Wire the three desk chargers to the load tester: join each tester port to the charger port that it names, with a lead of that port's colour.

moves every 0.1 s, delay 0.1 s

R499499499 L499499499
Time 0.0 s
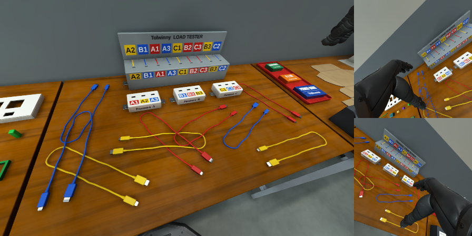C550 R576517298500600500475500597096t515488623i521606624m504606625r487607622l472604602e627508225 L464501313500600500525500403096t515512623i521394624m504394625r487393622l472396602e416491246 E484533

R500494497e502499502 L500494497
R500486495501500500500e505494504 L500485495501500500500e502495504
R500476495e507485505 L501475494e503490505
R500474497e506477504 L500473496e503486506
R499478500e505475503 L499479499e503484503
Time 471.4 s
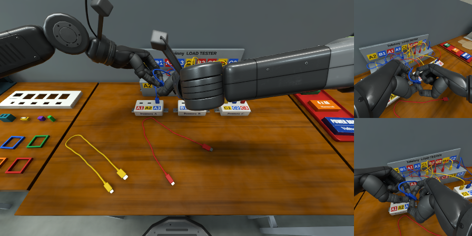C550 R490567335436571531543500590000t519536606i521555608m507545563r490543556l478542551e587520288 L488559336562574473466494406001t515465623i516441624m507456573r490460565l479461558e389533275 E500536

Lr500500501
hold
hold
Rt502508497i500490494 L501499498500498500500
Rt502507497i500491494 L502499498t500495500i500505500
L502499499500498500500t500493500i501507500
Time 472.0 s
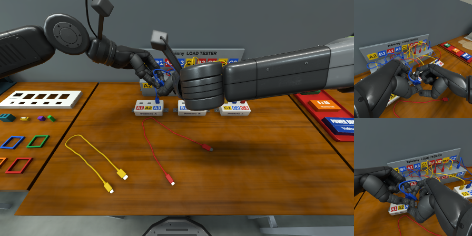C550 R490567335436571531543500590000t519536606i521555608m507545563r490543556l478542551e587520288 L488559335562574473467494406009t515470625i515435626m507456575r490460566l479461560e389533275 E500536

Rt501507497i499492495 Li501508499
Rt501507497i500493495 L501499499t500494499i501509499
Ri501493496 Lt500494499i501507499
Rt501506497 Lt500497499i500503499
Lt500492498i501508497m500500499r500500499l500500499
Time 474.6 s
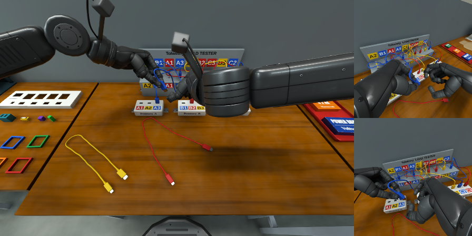C550 R499566331436571531543500590015t517526606i517568608m507543574r490540566l479540559e596521284 L488559335562574474468494405000t514462625i516444626m507455563r490457556l478458551e389533275 E500536

hold
R507498499500499500500 L505488502501498504500
R515497500500498500500e515500490 L510477506502495508500
R523496500 L516463510504492513500
R527496500500497500500 L520459513505490515500e537453508
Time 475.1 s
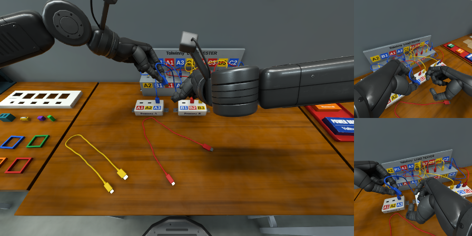C550 R503566331436571530542500591015t517526606i517568608m507543574r490540566l478539560e599521282 L490554337559578477472493404000t514462625i516444626m507455563r490457556l478458551e392528276 E500536

R530495500500497501500 L522457515505488517500e545450507
R533496500500496500500 L523462515505487518500e549455506
R535496500500496500500 L523471515505488518500e552462506
R536495501500496500500 L522477516506488518500
R536495501500496500500 L522486516506488518500
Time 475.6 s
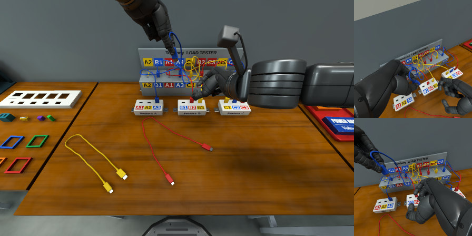C550 R517564331434571526537500593015t517526606i517568608m507543574r490540566l478539560e613524271 L499538345537593493492496400000t514462625i516444626m507455563r490457556l478458551e412508279 E500536

R536495501500496500500 L522494515506488517500
R535495501500496500500 L521511514505489516500
R535495500500496500500 L517529513505490514500
R534495501500497500500e519511471 L510547508503493510500e528506509
R534495501501497500500e517510472 L504557504502497505500e512511510
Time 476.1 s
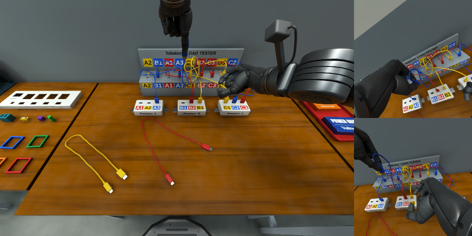C550 R534562331432570521530500595015t517526606i517568608m507543574r490540566l478539560e625531257 L508543353512599506511505401000t514462625i516444626m507455563r490457556l478458551e436500282 E500536

R533495501500496499500 L499562500e502515512
R532495500500496499500 L498562499e499519514
R528495500500497500500 L499561498
R524497500500498500500 L499557499e498529518
R519497500500498500500 L499546499e498527516
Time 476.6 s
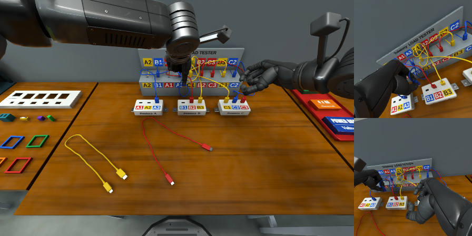C550 R550561332431570518525500597015t517526606i517568608m507543574r490540566l478539560e632536245 L508572354509599507512506401000t514462625i516444626m507455563r490457556l478458551e439507287 E500536

R515497500500498500500 L498533499
R509497499 L499517499
R504498499 L499508498
hold
hold
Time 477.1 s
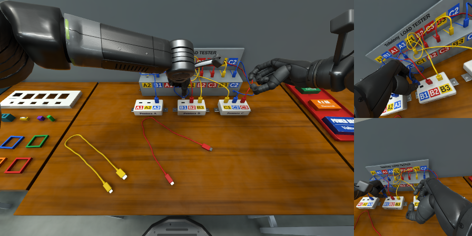C550 R555560332431570516523500597015t517526606i517568608m507543574r490540566l478539560e634539241 L508584354509599507512506401000t514462625i516444626m507455563r490457556l478458551e438515292 E500536

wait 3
R498498499
R497498499 L498498500
hold
R498499498
hold
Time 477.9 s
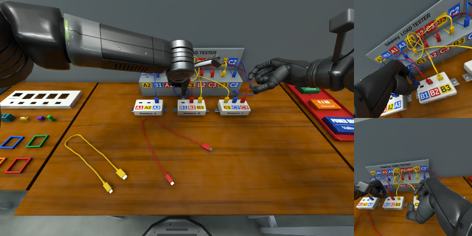C550 R555560332431570516523500597015t517526606i517568608m507543574r490540566l478539560e634538241 L508584354509599507512506401000t514462625i516444626m507455563r490457556l478458551e438515292 E500536

hold
L499504498500498498500
L498509498500496497500e497511505
L498512498500496497500e497515507
L499510499500497498500e496516507
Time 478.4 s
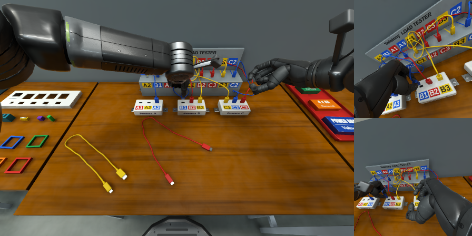C550 R555560332431570516523500597015t517526606i517568608m507543574r490540566l478539560e634538241 L508586354511599507514506401000t514462625i516444626m507455563r490457556l478458551e437516292 E500536

L499507499e500509504
R499499499 L499506499e500507503
L499506499
L500505499
hold
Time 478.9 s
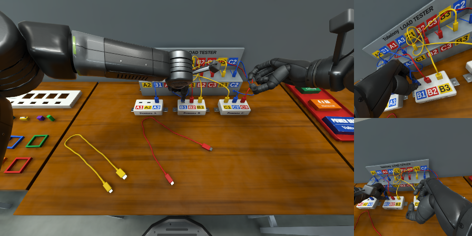C550 R555560332431570516523500597015t517526606i517568608m507543574r490540566l478539560e634538241 L508589354512599508517506402000t514462625i516444626m507455563r490457556l478458551e436520294 E500536

hold
L498504499
hold
hold
L498500499t502484495i503516494
